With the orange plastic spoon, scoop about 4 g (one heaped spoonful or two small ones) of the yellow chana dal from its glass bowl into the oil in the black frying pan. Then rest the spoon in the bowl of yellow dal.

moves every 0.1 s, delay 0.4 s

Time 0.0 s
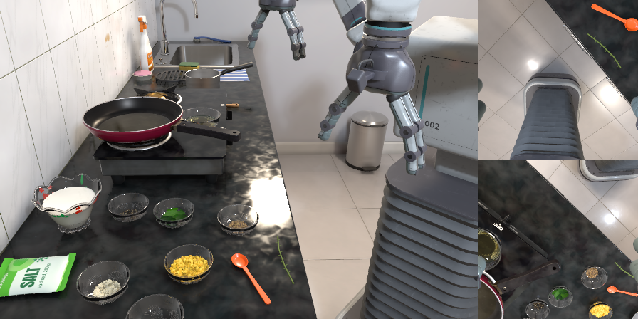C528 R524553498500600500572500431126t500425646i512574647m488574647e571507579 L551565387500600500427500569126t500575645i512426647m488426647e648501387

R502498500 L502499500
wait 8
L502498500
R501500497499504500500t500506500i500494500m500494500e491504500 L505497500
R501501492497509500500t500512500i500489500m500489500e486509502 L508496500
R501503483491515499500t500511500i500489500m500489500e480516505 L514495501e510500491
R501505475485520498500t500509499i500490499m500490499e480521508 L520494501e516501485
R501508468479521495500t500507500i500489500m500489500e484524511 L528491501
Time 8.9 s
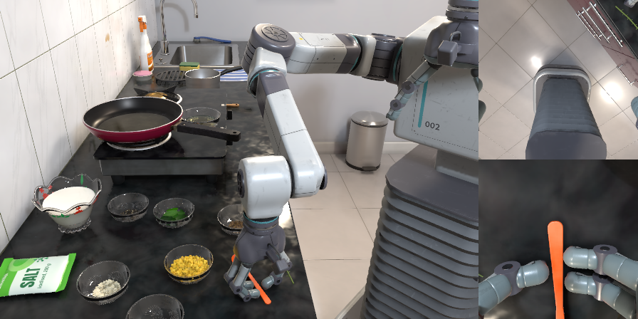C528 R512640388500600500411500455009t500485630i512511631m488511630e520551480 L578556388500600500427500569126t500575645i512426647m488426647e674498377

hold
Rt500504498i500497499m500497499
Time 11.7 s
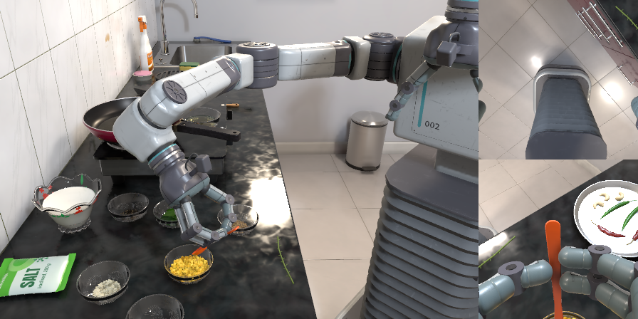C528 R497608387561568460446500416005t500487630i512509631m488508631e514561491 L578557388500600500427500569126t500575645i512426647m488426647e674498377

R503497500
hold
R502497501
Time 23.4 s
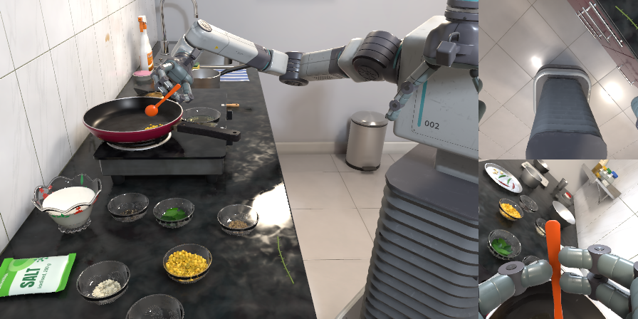C528 R460581491489531406432429484005t500487630i512508631m488508630e550584588 L577557388500600500427500569126t500575645i512426647m488426647e673498376

R502499498506501500500
R502498499502501500500
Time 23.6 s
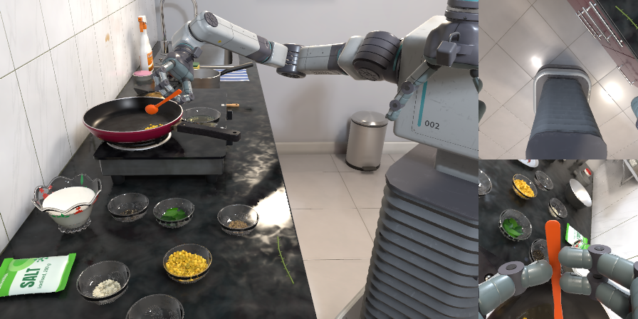C528 R460582488487549414434431471005t500487630i512508631m488508630e546580587 L578557388500600500427500569126t500575645i512426647m488426647e673498376

hold
hold
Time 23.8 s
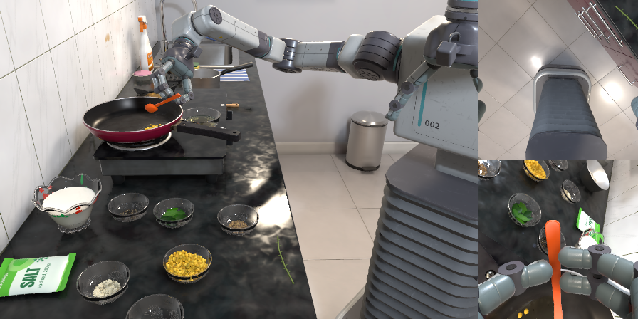C528 R460582487485560421433435463005t500487630i512508631m488508630e544576586 L577557388500600500427500569126t500575645i512426647m488426647e673498376

hold
hold
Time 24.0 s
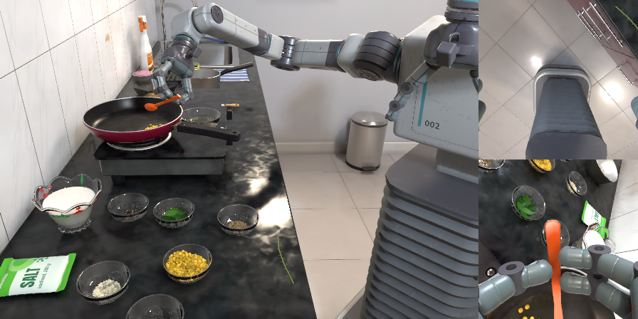C528 R460582486484563424433436462005t500487630i512508631m488508630e543576585 L577557388500600500427500569126t500575645i512426647m488426647e673498376

Rm500495498
hold
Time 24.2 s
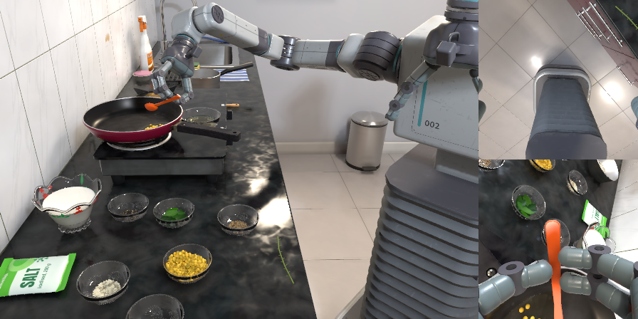C528 R460582486484563424433436462005t500487630i512508631m488508630e543576585 L577557388500600500427500569126t500575645i512426647m488426647e673498376

hold
hold
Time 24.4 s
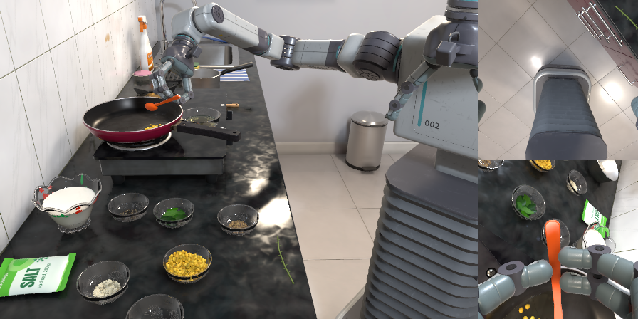C528 R460582486484563424433436462005t500487630i512508631m488508630e543576585 L577557388500600500427500569126t500575645i512426647m488426647e673498376

hold
hold
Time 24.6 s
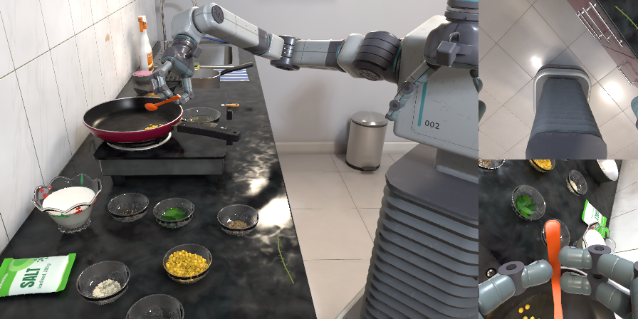C528 R460582486484563424433436462005t500487630i512509631m488508631e543576585 L577557388500600500427500569126t500575645i512426647m488426647e673498376

hold
hold
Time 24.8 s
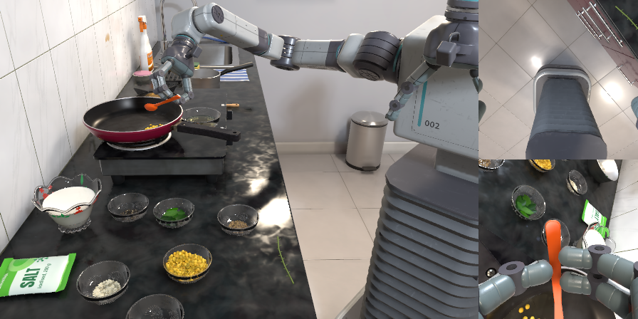C528 R460582486484563424433436462005t500487630i512509631m488508631e543576585 L577557388500600500427500569126t500575645i512426647m488426647e673498376

hold
hold
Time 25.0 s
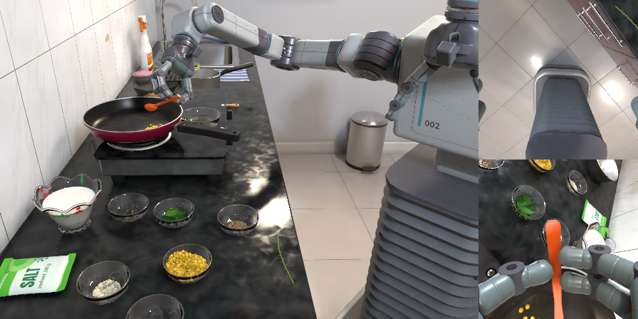C528 R460582486484563424433436462005t500487630i512509631m488508631e543576585 L577557388500600500427500569126t500575645i512426647m488426647e673498376

R504497495501498499500
R506495487503497497500
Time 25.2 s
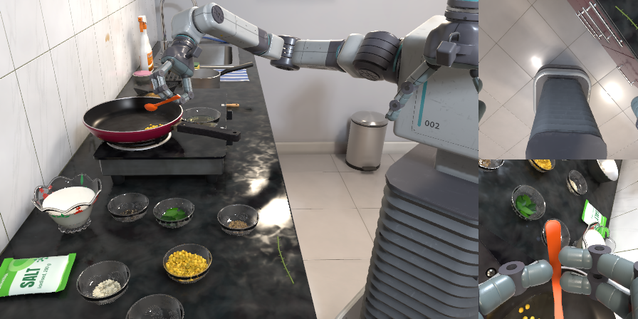C528 R460582486484563424433436462005t500487630i512509631m488508631e543576585 L577557388500600500427500569126t500575645i512426647m488426647e673498376

R510493474506495494500
R515492461509493491500
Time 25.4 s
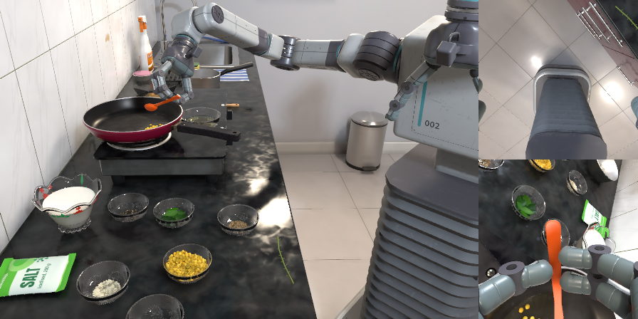C528 R460582486484563424433436462005t500487630i512509631m488508631e543576585 L577557388500600500427500569126t500575645i512426647m488426647e673498376

R519492452510492490500
R522493444510491490500
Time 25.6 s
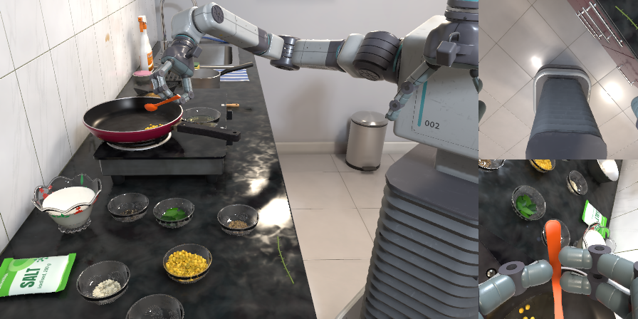C528 R460582485486563424433437460005t500487630i512509631m488508631e541574584 L577557388500600500427500569126t500575645i512426647m488426647e673498376

R522496444509492491500
R522498442509492491500
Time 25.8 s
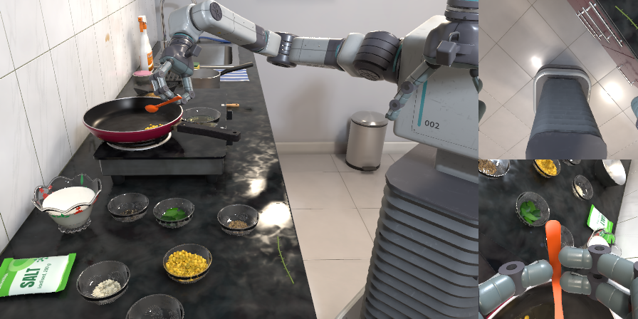C528 R463581479492568427432443454005t500487630i512509631m488508631e536568580 L577556388500600500427500569126t500575645i512426647m488426647e673498376

R522501443508492492500e475465449
R522503443507493493500
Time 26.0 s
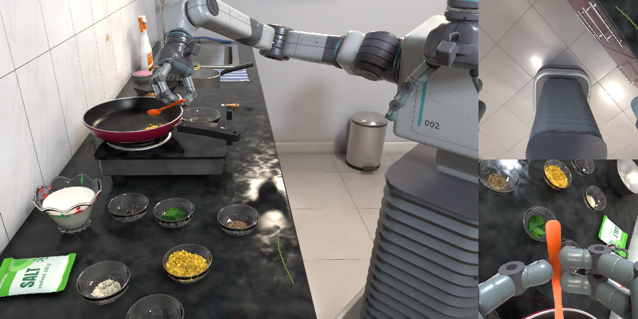C528 R467580468502573432431452446005t500487630i512509631m488508631e529560573 L577557388500600500427500569126t500575645i512426647m488426647e673498376

R522504444507494493500
R522507445507494493500
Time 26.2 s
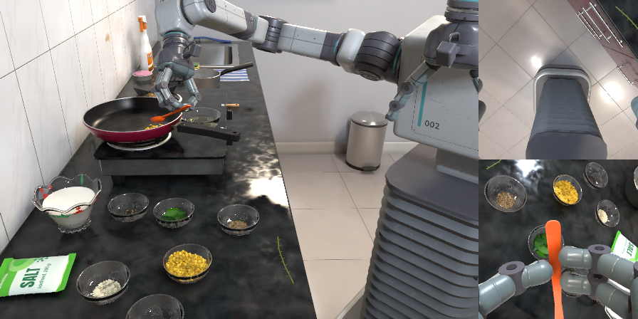C528 R471580456511577438431461439005t500487630i512509631m488508631e523553563 L577557388500600500427500569126t500575645i512426647m488426647e674498376

R522510443506493494500i500494496e489482436
R521513444506494494500
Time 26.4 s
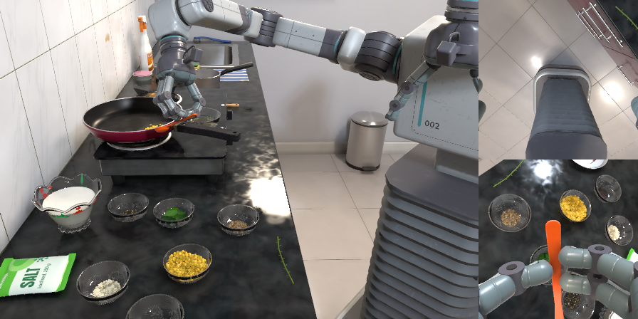C528 R476581444520580444433469433005t500487630i512509631m488508631e518546552 L577557388500600500427500569126t500575645i512426647m488426647e674498376

R520516446505495495500
R521520447505494495500
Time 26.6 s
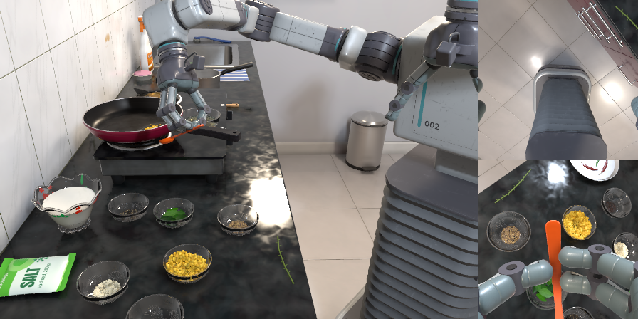C528 R480582432527582449434477428005t500487630i512509631m488508631e515542540 L577557388500600500427500569126t500575645i512426647m488426647e674498376

R520525450505495495500e503509435
R518529455504496496500e506513438
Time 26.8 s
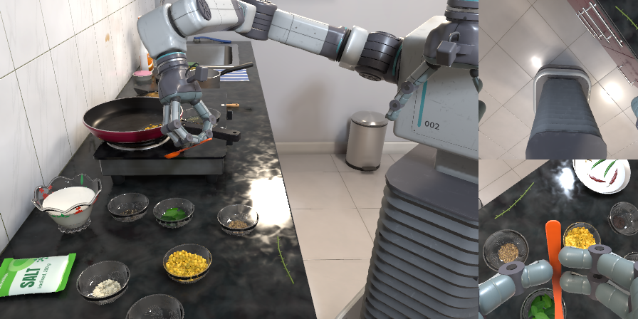C528 R485585420533583454437483424005t500487630i512509631m488508631e513539527 L577557388500600500427500569126t500575645i512426647m488426647e673498376

R515532463503496497500e508516446
R511532473502497498500e508519458
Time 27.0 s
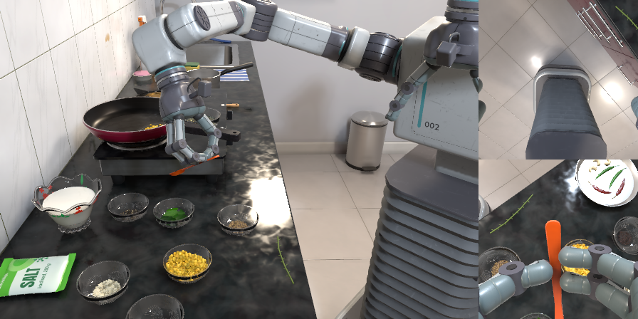C528 R489589408538583459440489421005t500487630i512509631m488508631e513540514 L577557388500600500427500569126t500575645i512426647m488426647e674498376

R508529482502499499500e506518468
R506523490501499499500e505515479
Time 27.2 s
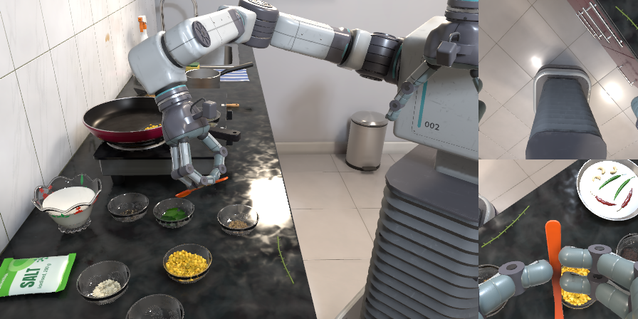C528 R493595398543583464443495418005t500487630i512509631m488508631e514542501 L577556388500600500427500569126t500575645i512426647m488426647e674498377

R504517496
R502509498
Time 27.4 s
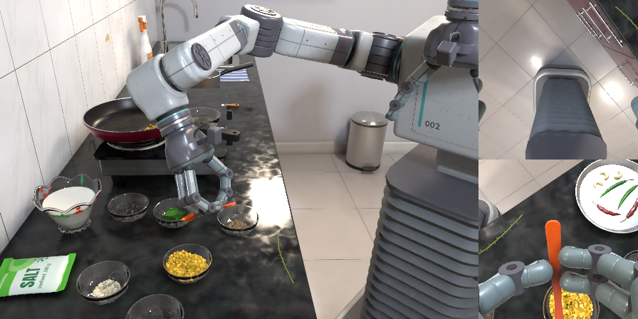C528 R495602391546583468445498416005t500487630i512509631m488508631e516545493 L578557388500600500427500569126t500575645i512426647m488426647e673498376

R501502499
hold
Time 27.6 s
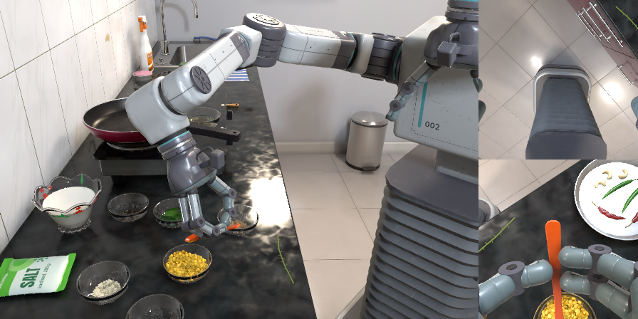C528 R497608387547583469446500416005t500487630i512509631m488508631e517548489 L577557388500600500427500569126t500575645i512426647m488426647e674498377

hold
hold
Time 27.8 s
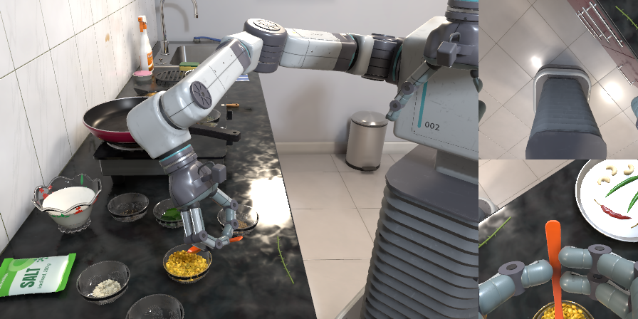C528 R497612386548582470446500416005t500487630i512509631m488508631e517550488 L577557388500600500427500569126t500575645i512426647m488426647e674498377

hold
hold
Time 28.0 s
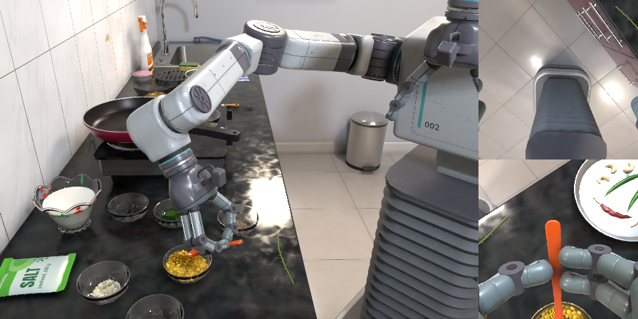C528 R497612386548582469446500416005t500487630i512509631m488508631e517550488 L578557388500600500427500569126t500575645i512426647m488426647e674498377

R501498502
hold
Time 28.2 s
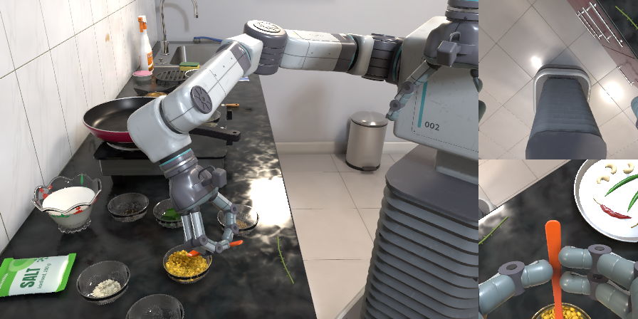C528 R497612386548583469446500416005t500487630i512509631m488508631e517550488 L578557388500600500427500569126t500575645i512426647m488426647e674498376

hold
hold
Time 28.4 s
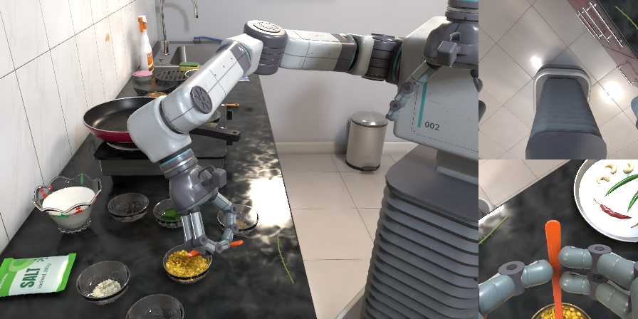C528 R497612386547583469446500416005t500487630i512509631m488508631e517550488 L577557388500600500427500569126t500575645i512426647m488426647e674498376

R500504501
R499510502500501501500
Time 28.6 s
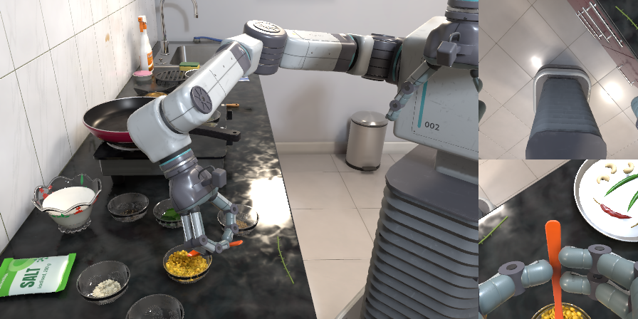C528 R497612386547583469446500416005t500487630i512509631m488508631e517550488 L577557388500600500427500569126t500575645i512426647m488426647e674498376

R498514503501501502500
R498514503502500503500
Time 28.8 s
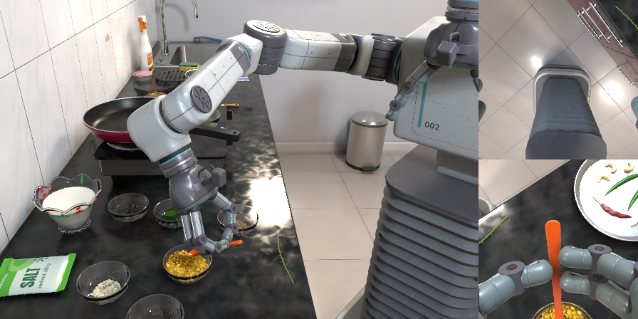C528 R497612386547583469446500416005t500487630i512509631m488508631e517550488 L577557388500600500427500569126t500575645i512426647m488426647e674498376

R499513502502500504500
R499511502503500504500
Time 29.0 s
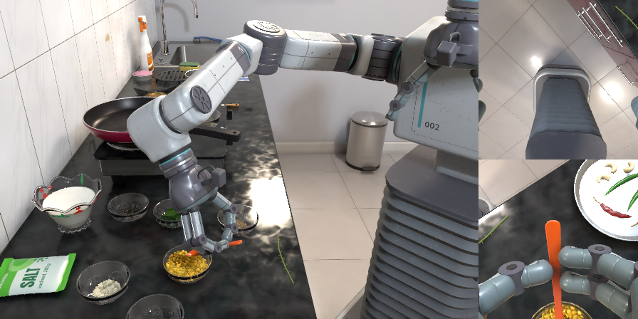C528 R497614386547583469446500416005t500487630i512509631m488508631e516551488 L578557388500600500427500569126t500575645i512426647m488426647e674498376

R499509503503500505500
R499508503504500506500e505497493
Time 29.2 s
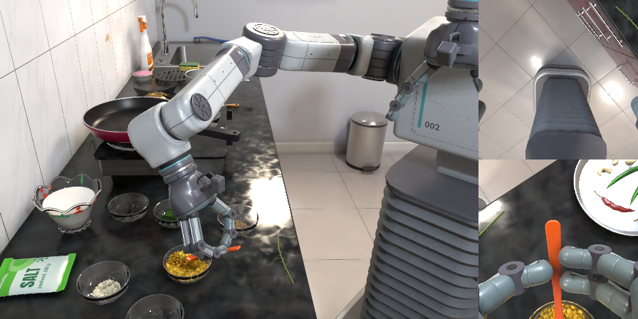C528 R496617387546584470446500416005t500487630i512509631m488508631e516552488 L577557388500600500427500569126t500575645i512426647m488426647e674498376

R499507503504500507500
R499506502504500507500
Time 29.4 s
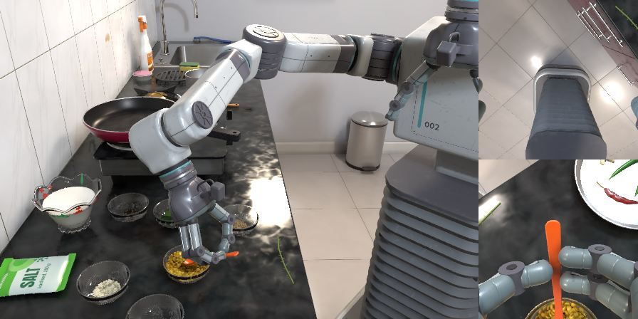C528 R495620387543585471446499416005t500487630i512509631m488508631e516552487 L577557388500600500427500569126t500575645i512426647m488426647e674498376

R498507502504500507500
R498506502504500507500
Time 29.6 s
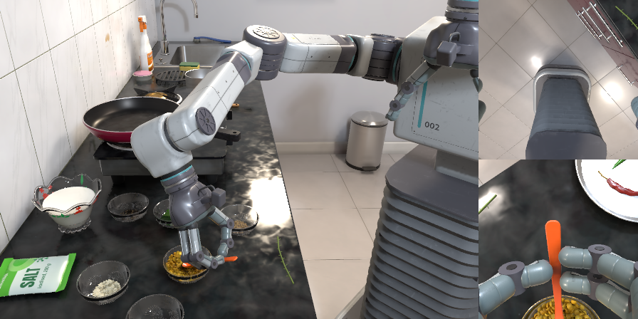C528 R494623388540588473446500416005t500487630i512509631m488508631e517552487 L577557388500600500427500569126t500575645i512426647m488426647e674498377

R499505502504500506500
R500503502502500504500
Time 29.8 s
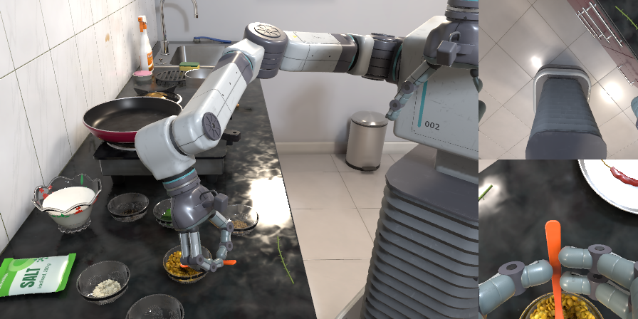C528 R494625388536590476446500416005t500487630i512509631m488508631e517551486 L578556388500600500427500569126t500575645i512426647m488426647e674498377

hold
hold
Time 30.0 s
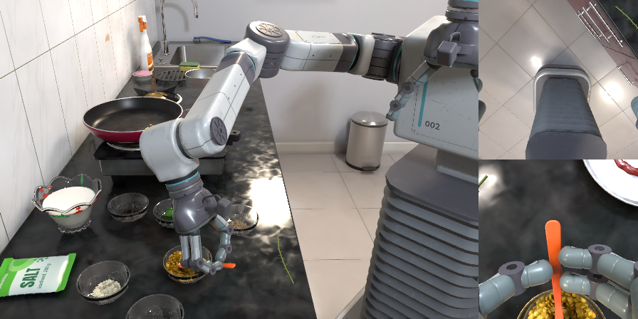C528 R493627389531593479446499416005t500487630i512509631m488508631e518550485 L578557388500600500427500569126t500575645i512426647m488426647e674498377

R501498501
hold
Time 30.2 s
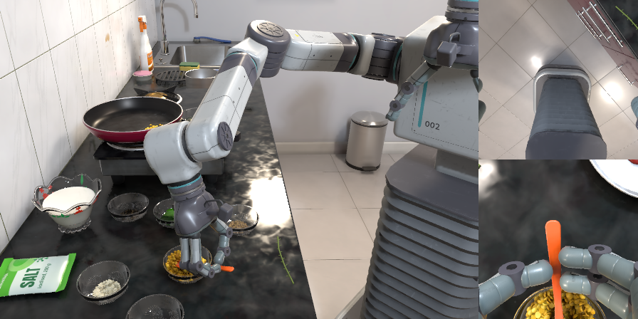C528 R492628389528594482446500416005t500487630i512509631m488508631e518550485 L578557388500600500427500569126t500575645i512426647m488426647e674498377

hold
hold
